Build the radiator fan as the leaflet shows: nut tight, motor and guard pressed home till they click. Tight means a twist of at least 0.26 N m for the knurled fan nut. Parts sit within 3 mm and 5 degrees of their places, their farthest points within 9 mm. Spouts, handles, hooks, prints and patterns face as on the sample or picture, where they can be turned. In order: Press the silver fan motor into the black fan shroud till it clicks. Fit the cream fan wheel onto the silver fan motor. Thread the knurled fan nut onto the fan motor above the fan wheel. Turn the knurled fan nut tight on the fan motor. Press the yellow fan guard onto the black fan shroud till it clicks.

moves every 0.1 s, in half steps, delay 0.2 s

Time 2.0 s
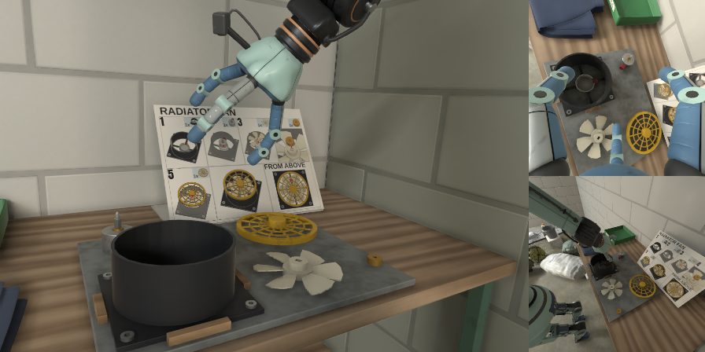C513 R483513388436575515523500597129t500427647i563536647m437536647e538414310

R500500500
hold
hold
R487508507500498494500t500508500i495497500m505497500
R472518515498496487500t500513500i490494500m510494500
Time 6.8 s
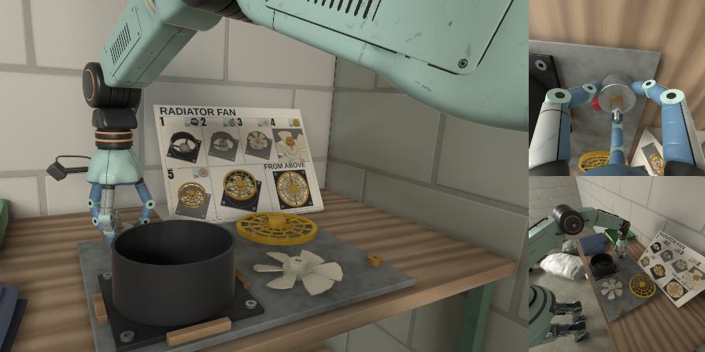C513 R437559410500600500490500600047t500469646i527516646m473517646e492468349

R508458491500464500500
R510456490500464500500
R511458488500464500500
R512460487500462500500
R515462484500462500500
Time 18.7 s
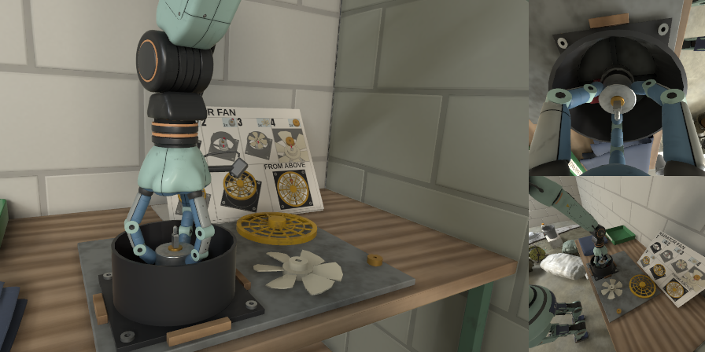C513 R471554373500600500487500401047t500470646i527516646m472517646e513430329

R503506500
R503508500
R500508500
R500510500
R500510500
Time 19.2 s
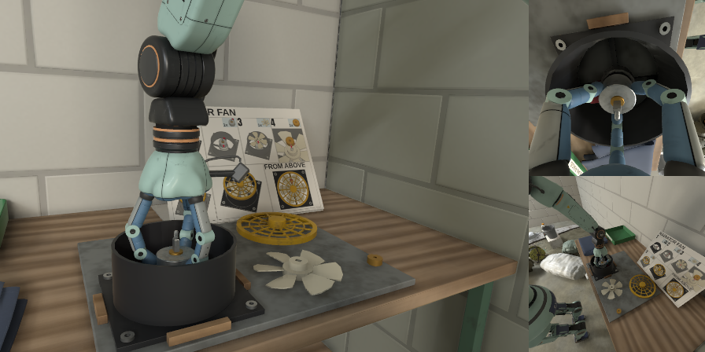C513 R472556373499600500485500401047t500470646i527516646m472517646e512431330

R501510499
R501508499i463480477m537476476
R500508500
R500510500
R500510500
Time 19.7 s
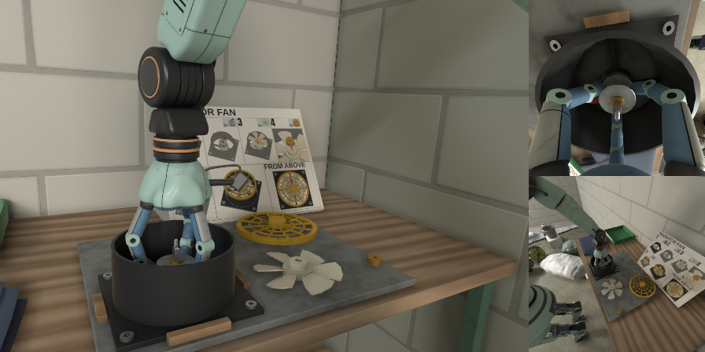C513 R472559373500600500485500401047t500470646i527516646m472516646e511432331

R500510500
R500508500
R500510500
R500514500
R500518500
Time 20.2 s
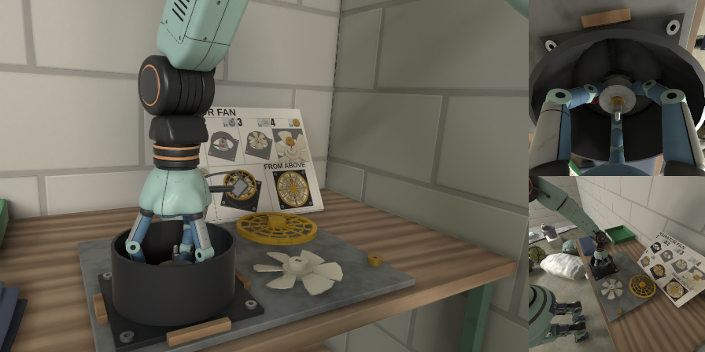C513 R472561373499600501485501401047t500470646i527516645m472516646e510433332

R500524500
R500528500t500530485i464478477m538478476
R499530499
hold
hold
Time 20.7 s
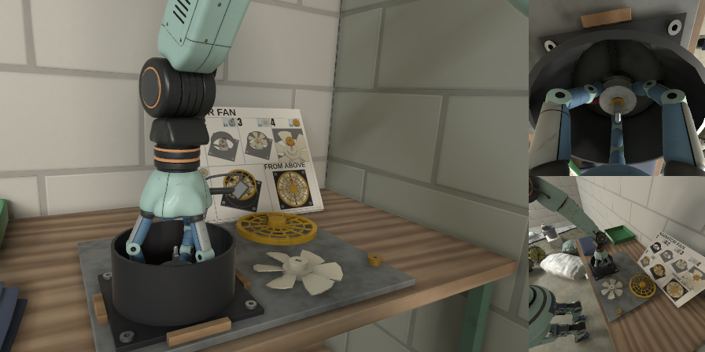C513 R472562373499600501485501401046t500471645i527517645m472517645e510434333

R499500501
hold
R499504501500500500500
hold
hold
hold
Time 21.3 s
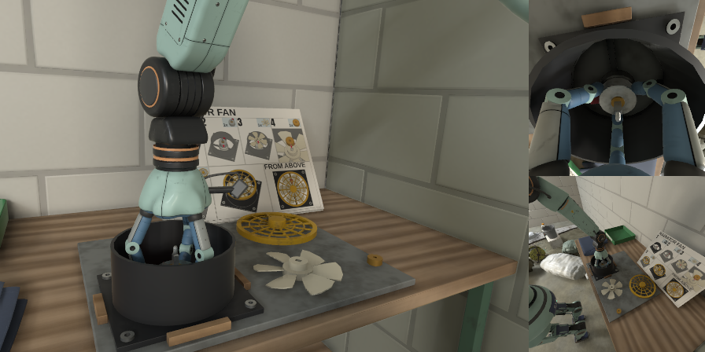C513 R471562374499600501484501401047t500470645i527516645m472517646e510433332

R500504497t500516495i480488492m521487492
R500502497t500499500i499500500m501500500
R501502499t500498500i502501500m498501500
Rt500497500i503502500m497502500
Rt500494500i505503500m495503500
Rt500492501i506503501m495503501
Ri504502501m497502501
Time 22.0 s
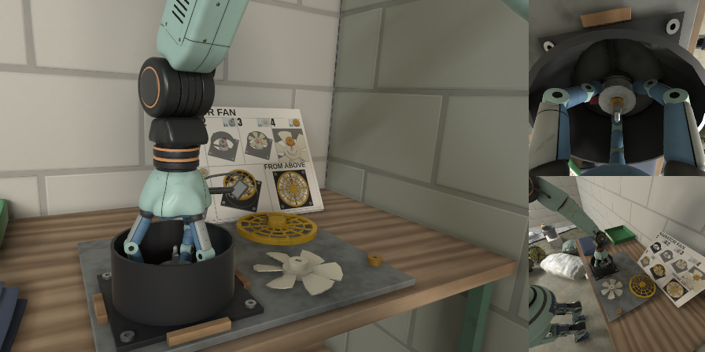C513 R471562373499600501485501401055t500466646i530518646m468519646e510433332

R500496500t500497501
R500482500500506500500
R500466500500512500500m500499500
R501452501500522500500
R506442503501530499500t500506500i496497500m505497500
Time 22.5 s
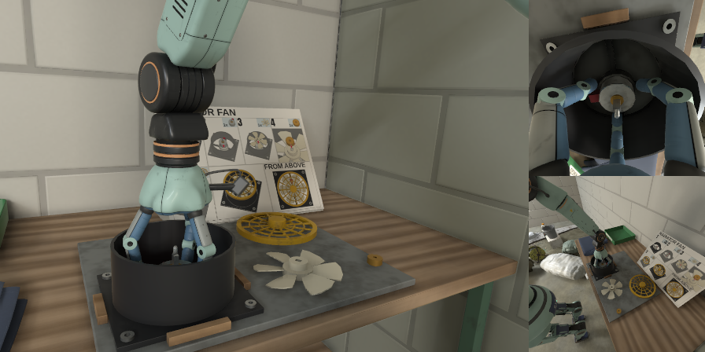C513 R472558373499600501480501402064t500460647i534520647m465521647e511431331

R509436505500536497500
R511434505499538499500t500506500i496498500m505497500
R519438509500538500500t500505500i496498500m505497500
R526442513500538500500i496498500
R535448519499538499500t500508498i491495498m510494497
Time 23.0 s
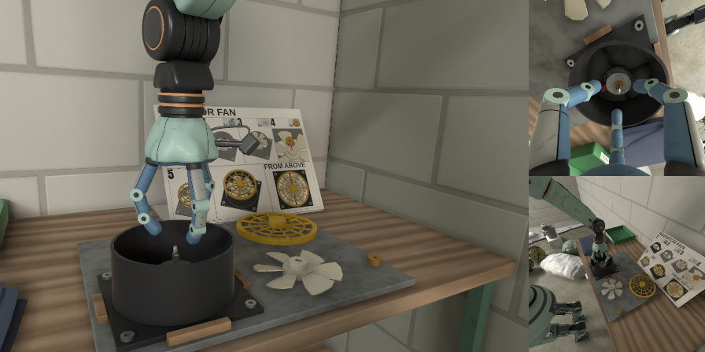C513 R475541375500600501450501413052t500467647i530517646m470517647e519424324

R543456521499538499500t500501500i498499500m502499500
R552472524500536500500
R557486527500536500500i502501501
R559502528499538499500
R559514528500538497500
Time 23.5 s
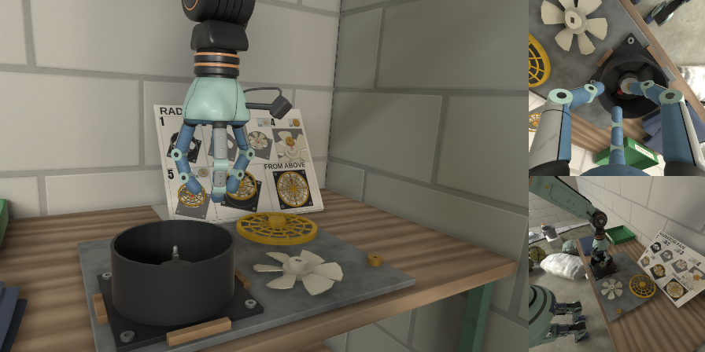C513 R487531380500600500423500436044t500470647i526515646m475515647e526420321

R557522527501538499500
R554528524501538499500
R553534522500538500500
R550540523500538500500
R547542523501536499500
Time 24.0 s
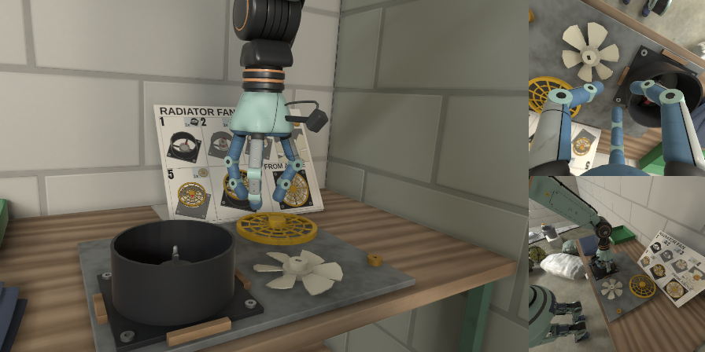C513 R502538387500600500405500468045t500469647i526515647m474515647e529422325

R546546518501538499500
R542546517500538500500
R537548516500536500500
R529544513501530499500
R520538508501524499500
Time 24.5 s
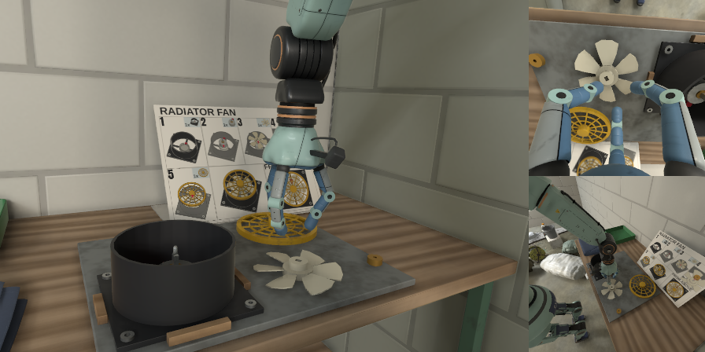C513 R514550393500600500400500502045t500469647i526515647m474515647e531427334

R510530504500516500500
R506522503500508500500
R501512501
R500504500
hold
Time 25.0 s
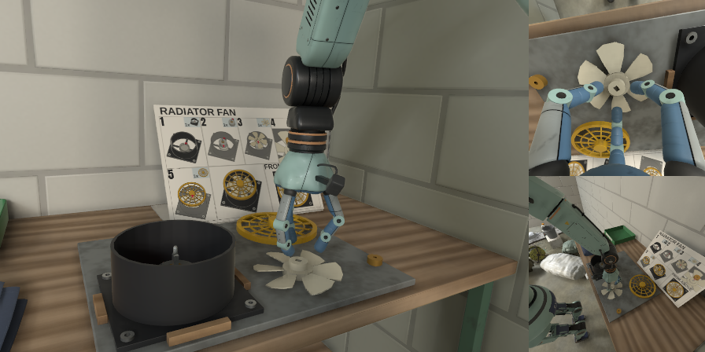C513 R517557394500600500401500515045t500469647i526515647m474515647e530430339

hold
R499516501t500503499i498499499m503498499
R499534501t500507498i492495497m508495497
R500536503t500503499i497498499m503498499
R500526500t500506498i492495498m508495497
R500514500t500501500i500500501m501500500
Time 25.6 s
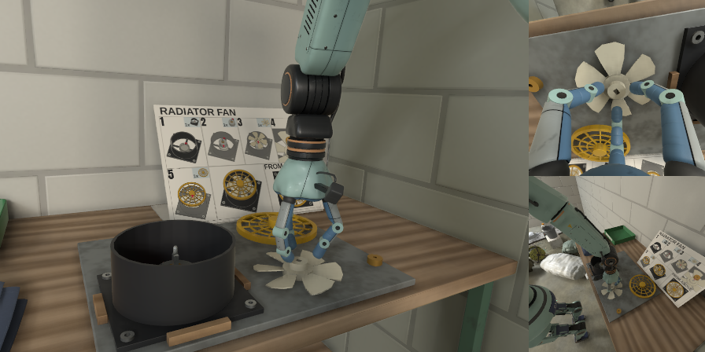C513 R517562394500600500401500515036t500474646i523513645m478513645e530433342

Rt500498502i503502502m497502502
R500500500t500496502
Rt500503501i498499501m501499502
Rt500505500
Rt500505500m505497500
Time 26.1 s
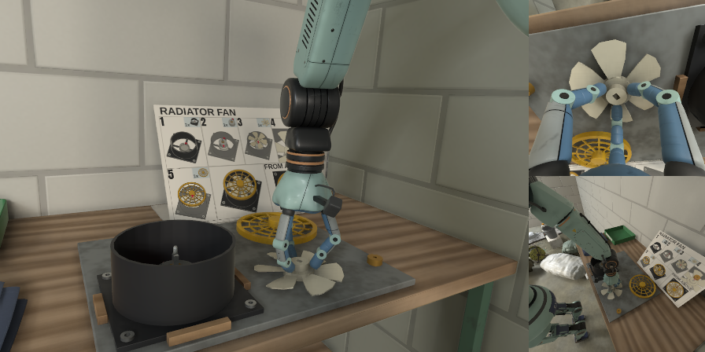C513 R517565394500600500401500515037t500473647i523513647m478513647e529434343

Rt500505500i496498500m505497500
Rt500501500i499500500m502499499
Rt500506498i493496497m509495496
Rt500510495i487492493m515491492
Rt500514494i483490491m519489490
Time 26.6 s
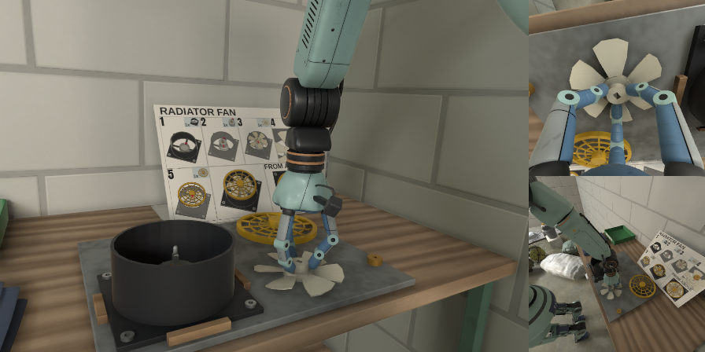C513 R517564394500600500401500515029t500478647i520512647m480512648e529434343

Rt500511495i487492493m516490491
Rt500509496i490494495m514492493
hold
hold
Rt500504498i495497498m507496497
